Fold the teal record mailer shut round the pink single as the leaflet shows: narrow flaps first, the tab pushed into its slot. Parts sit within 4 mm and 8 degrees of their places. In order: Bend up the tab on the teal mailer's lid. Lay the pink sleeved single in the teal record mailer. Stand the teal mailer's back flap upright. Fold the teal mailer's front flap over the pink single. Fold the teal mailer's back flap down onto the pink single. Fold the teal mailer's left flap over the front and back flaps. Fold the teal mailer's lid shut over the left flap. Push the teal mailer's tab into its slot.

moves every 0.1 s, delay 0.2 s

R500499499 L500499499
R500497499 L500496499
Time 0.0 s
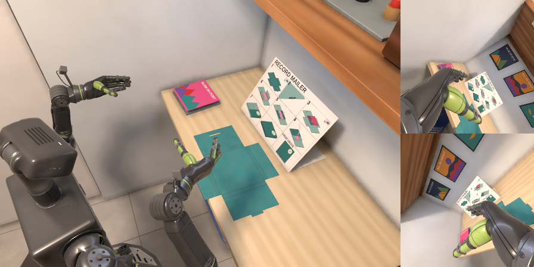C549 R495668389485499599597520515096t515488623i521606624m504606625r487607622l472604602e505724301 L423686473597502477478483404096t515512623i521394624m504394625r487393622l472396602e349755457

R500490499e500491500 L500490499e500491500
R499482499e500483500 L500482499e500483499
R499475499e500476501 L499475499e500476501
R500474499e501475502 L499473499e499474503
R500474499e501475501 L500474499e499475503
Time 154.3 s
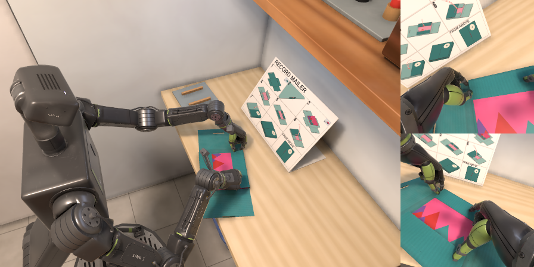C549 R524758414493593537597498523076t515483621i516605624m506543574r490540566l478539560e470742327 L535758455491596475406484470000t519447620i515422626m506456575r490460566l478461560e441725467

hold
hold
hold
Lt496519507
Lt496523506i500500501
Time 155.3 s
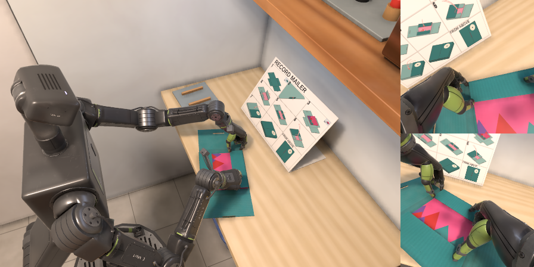C549 R524758414493593537597498523077t515483621i516605624m506543574r490540566l478539560e470742327 L535758455492596475406484470024t513479624i515423625m506456575r490460566l478461560e441725467

Lt498503500
hold
Lt499500501
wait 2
L496507499500499501500
L496507498501498499500
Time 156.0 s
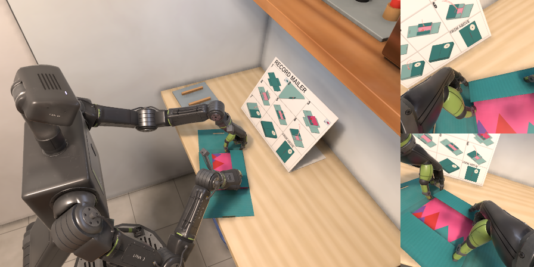C549 R524758414493593537597498523077t515483621i516606623m506543574r490540566l478539560e470742327 L535758455492596475406484470036t512491623i515423625m506456575r490460566l478461560e441725467

hold
L496506499
hold
hold
Lt502480501
Lt503477501
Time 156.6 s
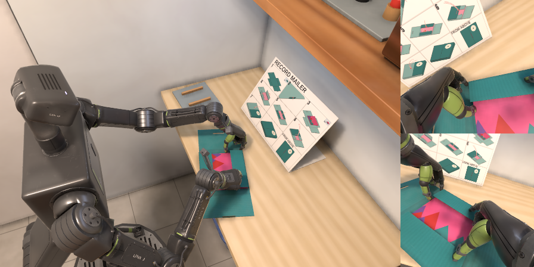C549 R524758414493593537597498523077t515483621i516606623m506543574r490540566l478539560e470742327 L535758455495597476406487468036t512491623i515423625m506456575r490460566l478461560e440727467

hold
Lt503481498
Lt504476496
Lt505472493
Lt505473493
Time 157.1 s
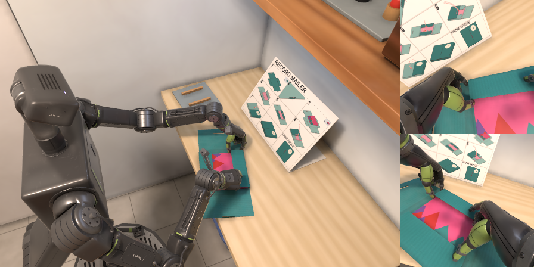C549 R524758414493593537597498523077t515483621i516606623m506543574r490540566l478539560e470742327 L534758455495597476406487468020t513474625i515421626m506456575r490460566l478461560e440727467

Lt504479494
Lt503488495
hold
hold
hold
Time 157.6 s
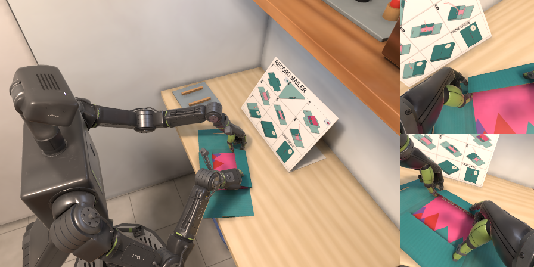C549 R524757414494593537597497523079t515483621i517610622m506543574r490540566l478539560e470742327 L534758455495597476406487468004t516458623i515421626m506456575r490460566l478461560e440727467

hold
R498505500 L497506500
L496506500
R499505500 L496506500
L496506500
R499506500 L495506499
